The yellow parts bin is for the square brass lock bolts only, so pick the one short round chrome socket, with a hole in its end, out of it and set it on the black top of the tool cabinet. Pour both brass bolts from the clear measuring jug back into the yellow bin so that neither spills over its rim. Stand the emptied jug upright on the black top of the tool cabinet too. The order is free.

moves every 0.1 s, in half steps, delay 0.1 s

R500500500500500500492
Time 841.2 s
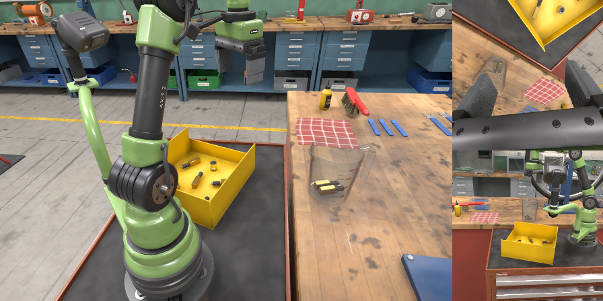C534 R504553395500600500442500582094

R499506502
R494516505500502500490
R489538512500506500500
R483560520500508500493
R477586528500512500500
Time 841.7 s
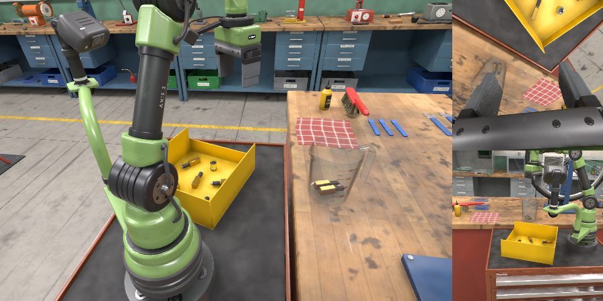C534 R503556396500600500444500583071

R470604533500514500492
R467616538500516500500
R466620539500516500493
R464622541500516500500
R464624541500516500496
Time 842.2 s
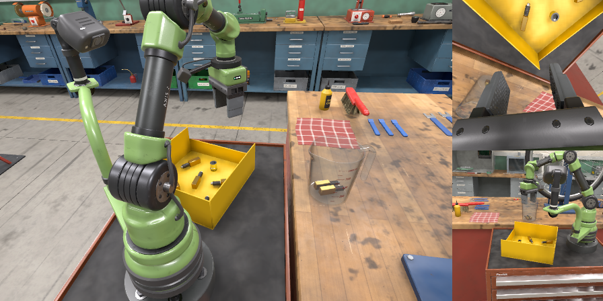C534 R497580403500600500453500588057

R464626541502516501500
R464626541502516501500
R466624539503516500500
R466618539501516498500
R469608534501514498500
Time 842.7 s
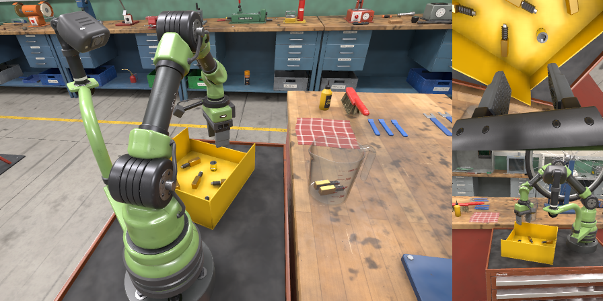C534 R489607412500600500464500593053

R474598531500512500500
R480588523502508501500
R489578514
R494566508
R498554503
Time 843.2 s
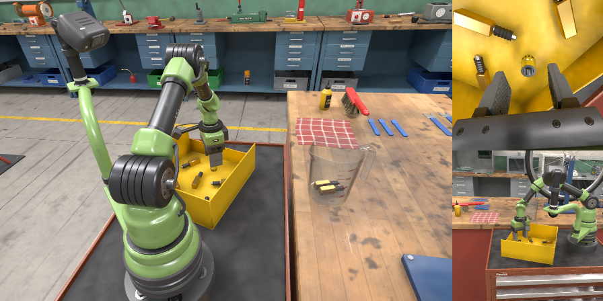C534 R484627417500600500471500596053

R500540503
R500528500
R500516500
hold
R500502500
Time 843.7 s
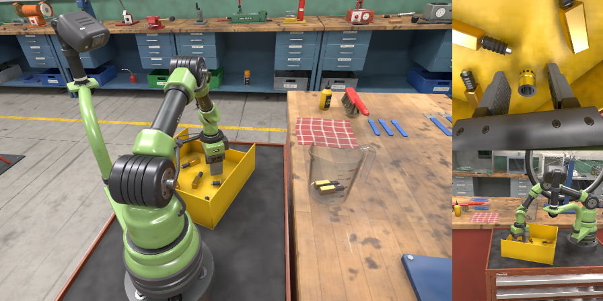C534 R484634417500600500471500596053

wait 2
R500500500500500500460
R500500500500500500460
R500500500500500500460
R500500500500500500475
hold
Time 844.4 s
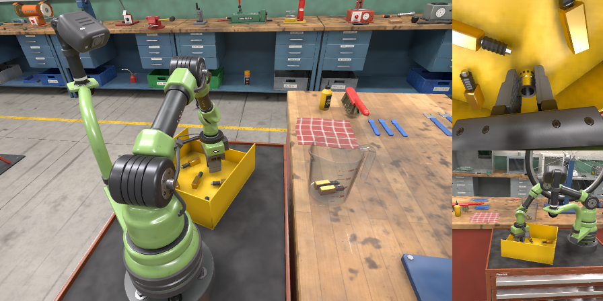C534 R484634417500600500471500596021

hold
R500498500
R500488500
R500472500
R500448500
R500426500
R500406500
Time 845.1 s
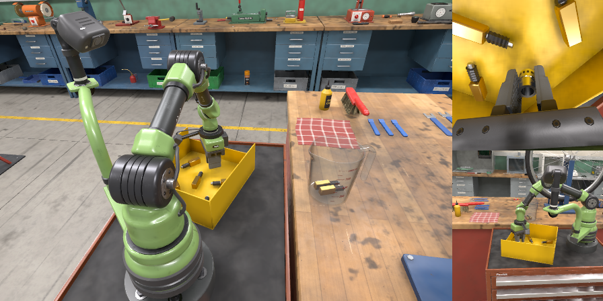C534 R484629417500600500471500596021

R500396500
R500402500
R501418498
R500442500
R500462500
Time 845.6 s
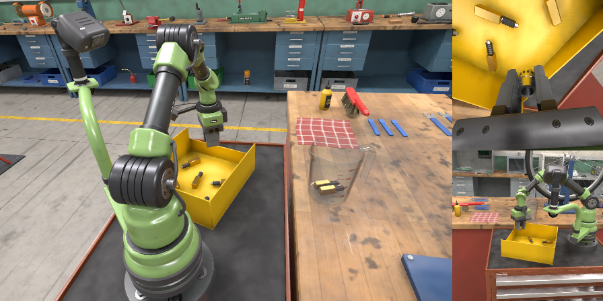C534 R484609417500600500471500596021

hold
R500492500
hold
hold
hold
R508500496500506500500
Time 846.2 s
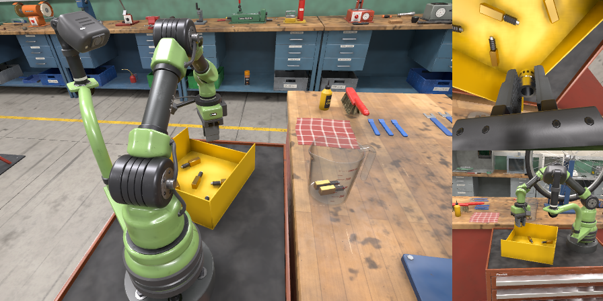C534 R484605417500600500471500596021

R518500489500514500500
R535498476500524500500
R551496466500534500500
R569496454500546500500
R580496447498554499500
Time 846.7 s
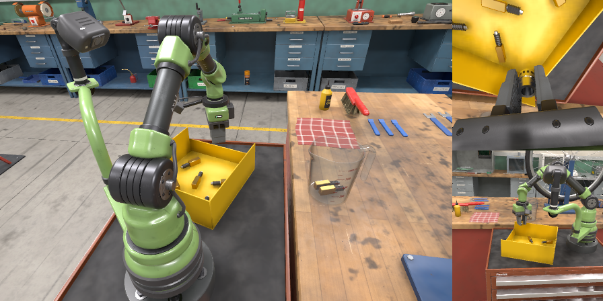C534 R489605414500600500482500598021

R585496444498558499500
R586496442498558499500
R588500443500558500500
R585512444500556500500
R573544452498548499500
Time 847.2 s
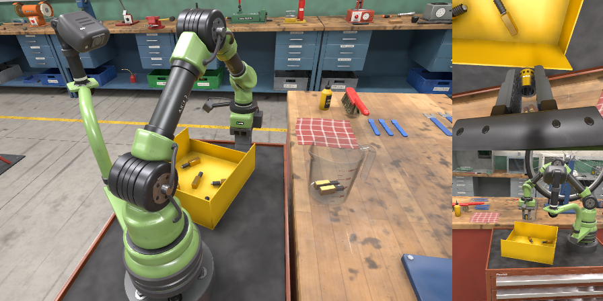C534 R509604401500600500528500596021

R555576464498536499500
R531600478498522499500
R514602491
R504594498
R500582500
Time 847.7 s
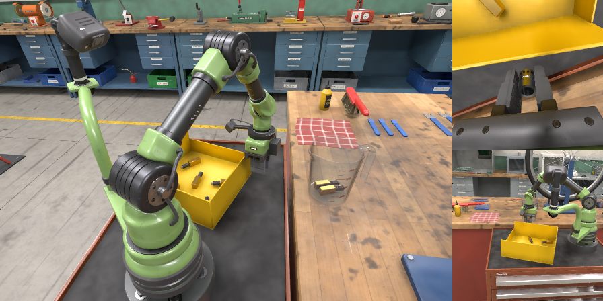C534 R518619395500600500547500588021

R500568500
R500554500
R500538500
R500524500
R500512500
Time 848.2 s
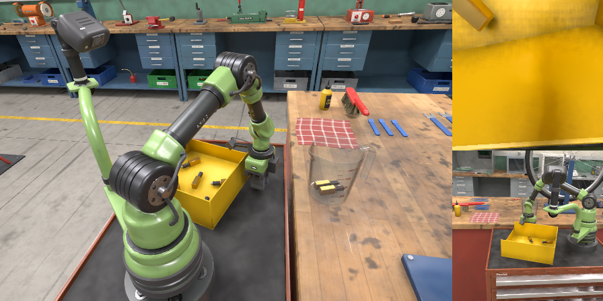C534 R518634395500600500547500588021

R500506500500500500525
hold
hold
hold
hold
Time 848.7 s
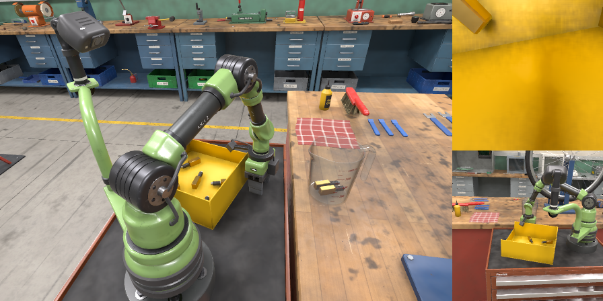C534 R518636395500600500547500588046

hold
R500486500
R500470500
R500442500
R500418500
R504392498500498500500
R510376493500494497503
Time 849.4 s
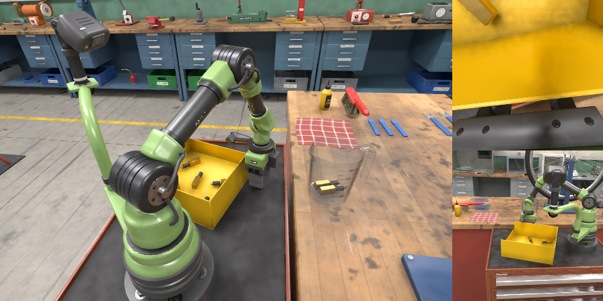C534 R518629395500600500547500588046

R519368484498488496500
R531370476496480492504
R547378468494472488500
R561392458492464484500
R576414449493456480500
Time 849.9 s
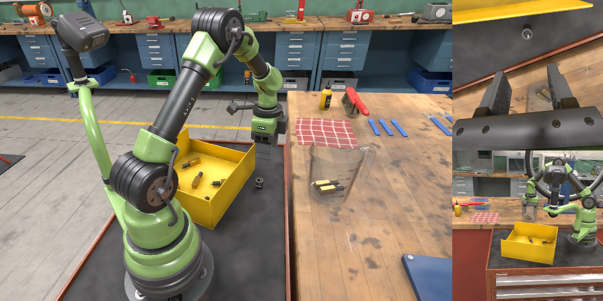C534 R523600392504600499538499593051

R586434442492450477504
R591456438496446475500
R594470438498444473503
R594484438498444473500
R593492440500446473500
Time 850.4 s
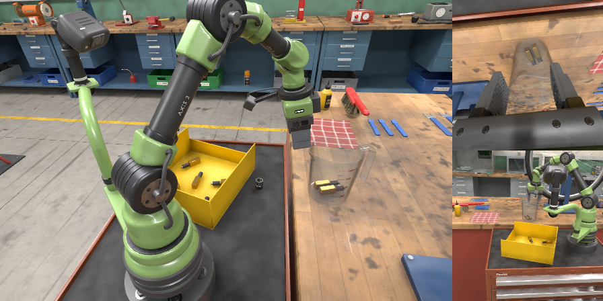C534 R540586380521598500503499600058

R586498445502450474500
R577500450504454478504
R566500459503462482500
R552500467504470485500
R537500478503480490500
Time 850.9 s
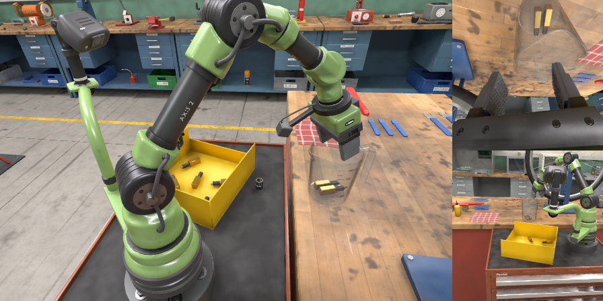C534 R558585369535593513467500594062

R522500487503486492500
R512500494
hold
R501500498
hold
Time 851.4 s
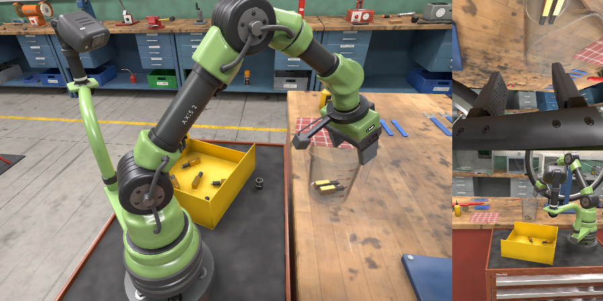C534 R563585366538591519457500590062

hold
R502508501
R508518503
R515538506
R522550507
R526558509
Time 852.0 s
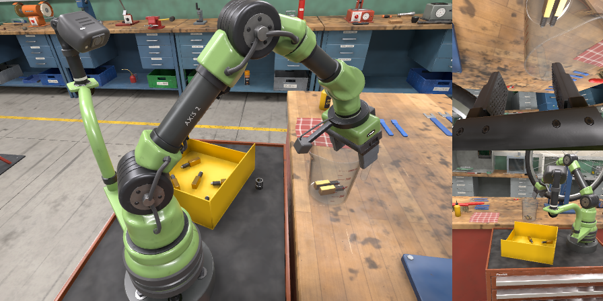C534 R564588366538591518457500590062

R526556509
R521548508
R517540508
R511528506
R506518505
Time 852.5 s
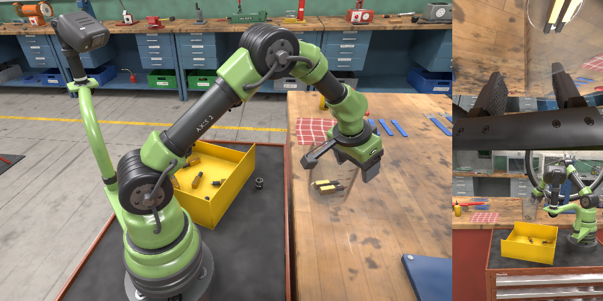C534 R570600368538591518457500590062

R503508502
hold
hold
R500500500500500500460
R500500500500500500460
R500500500500500500460
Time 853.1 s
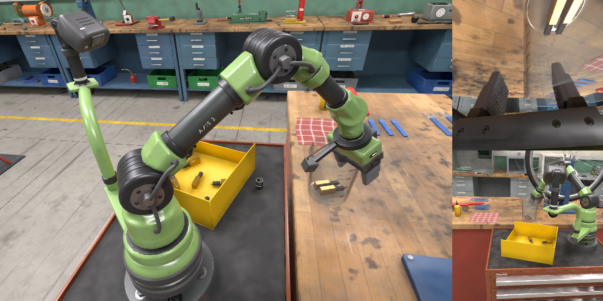C534 R570602369538591518457500590052

R500500500500500500470
hold
hold
hold
R500494497
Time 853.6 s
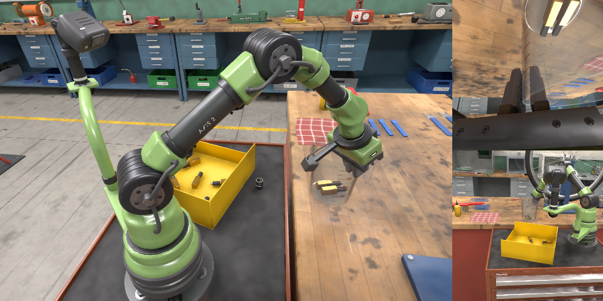C534 R570601369538591519457499590010

R500486497
R501468498
R501456498
R500446503
R499446502
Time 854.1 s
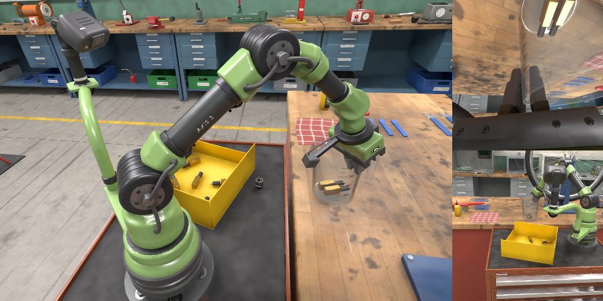C534 R570597368538591518457500590010

R502456501
R500470500
R500484500
R500492500
hold
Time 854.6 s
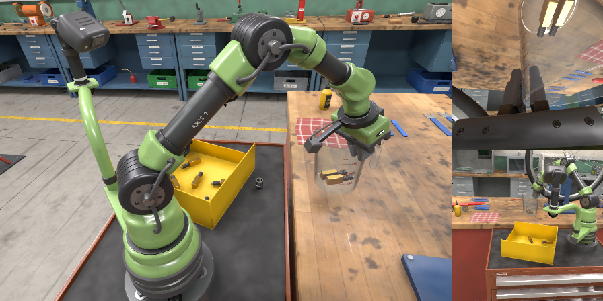C534 R570589369538591518457500590010

hold
hold
R494492505504504505500
R486484512506510512500
R473466522503520512500
